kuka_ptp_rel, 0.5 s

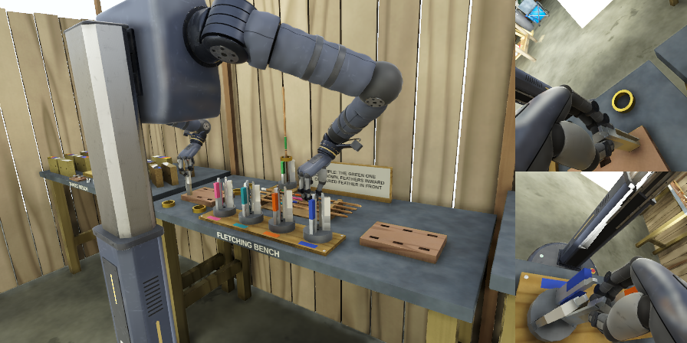R joints 60 45 -94 89 -74 80 60, 372 -208 892, -2 4 -100, -92 38 4, 6, tips 15 35 124, 23 56 125, 7 56 125, -10 43 56, -22 41 51. L joints 40 57 -62 72 -100 104 15, 379 460 883, 0 0 -100, 100 7 0, 6, tips 15 -34 124, 24 -55 125, 6 -55 125, -10 -40 59, -21 -40 53. Torso joints 843. Base. Camera -421 -744 1221, 70 67 -24, 68 -73 -6

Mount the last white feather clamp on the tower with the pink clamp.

R: PTP_REL {A1 -0.08, A2 -0.02, A3 -0.03, A4 -0.06, A5 -0.05, A6 -0.08, A7 -0.06}
R: GRIP(10.9)
R: SET_thumb({thumb_x -1.4, thumb_y -27.0, thumb_z 10.0})
R: SET_index({index_x 1.8, index_y 13.6, index_z 4.0})
R: SET_middle({middle_x 1.4, middle_y 17.3, middle_z 7.0})
L: PTP_REL {A1 0.84, A2 2.03, A3 0.78, A4 3.34, A5 1.26, A6 2.07, A7 1.51}
L: GRIP(0.0)
L: SET_ring({ring_x -1.0, ring_y -0.7, ring_z -1.4})
L: SET_little({little_x -0.3, little_y -0.8, little_z -1.8})
